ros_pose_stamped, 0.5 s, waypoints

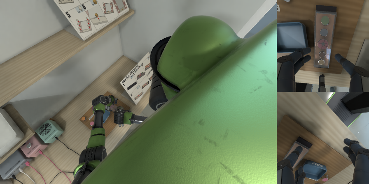R 325 -148 76, 2 12 -99, -72 69 7, 109, tips 0 -64 146, 12 62 147, -12 62 147. L 452 -186 71, 0 2 -100, 2 -100 -2, 62, tips 0 40 145, 12 -39 146, -12 -39 146. Base. Camera 70 -53 969, 28 -38 -88, -80 -60 0
right_pose: {position: {x: 0.3252, y: -0.1484, z: 0.0759}, orientation: {x: -0.391, y: 0.919, z: 0.052, w: 0.031}}
right_gripper: {position: 0.1091}
right_thumb: {thumb_x: 0.0000, thumb_y: -0.0638, thumb_z: 0.1460}
right_index: {index_x: 0.0115, index_y: 0.0624, index_z: 0.1468}
right_middle: {middle_x: -0.0115, middle_y: 0.0624, middle_z: 0.1468}
left_pose: {position: {x: 0.4524, y: -0.1865, z: 0.0708}, orientation: {x: -1.000, y: -0.010, z: 0.000, w: 0.011}}
left_gripper: {position: 0.0623}
left_thumb: {thumb_x: 0.0000, thumb_y: 0.0402, thumb_z: 0.1451}
left_index: {index_x: 0.0115, index_y: -0.0392, index_z: 0.1465}
left_middle: {middle_x: -0.0115, middle_y: -0.0391, middle_z: 0.1465}
base: {forward: 0.0000, left: 0.0000, turn_left: 0.000}

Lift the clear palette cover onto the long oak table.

right_pose: {position: {x: 0.3285, y: -0.1509, z: 0.0450}, orientation: {x: -0.391, y: 0.918, z: 0.052, w: 0.032}}
right_gripper: {position: 0.1092}
right_thumb: {thumb_x: 0.0000, thumb_y: -0.0641, thumb_z: 0.1459}
right_index: {index_x: 0.0115, index_y: 0.0627, index_z: 0.1468}
right_middle: {middle_x: -0.0115, middle_y: 0.0627, middle_z: 0.1468}
left_pose: {position: {x: 0.4546, y: -0.1856, z: 0.0368}, orientation: {x: -1.000, y: -0.013, z: 0.000, w: 0.011}}
left_gripper: {position: 0.0625}
left_thumb: {thumb_x: 0.0000, thumb_y: 0.0405, thumb_z: 0.1452}
left_index: {index_x: 0.0115, index_y: -0.0395, index_z: 0.1465}
left_middle: {middle_x: -0.0115, middle_y: -0.0395, middle_z: 0.1465}
base: {forward: 0.0001, left: -0.0002, turn_left: 0.000}
